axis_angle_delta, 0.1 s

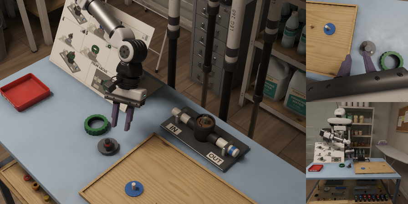R 718 199 98, 43 18 -89, 40 -92 1, 31. Base. Camera 1258 893 1018, -51 -52 -69, -71 70 -1

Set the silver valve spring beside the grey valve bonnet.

position: -4.7 3.0 1.2; rotation: -0.05 0.05 1.00 6.5
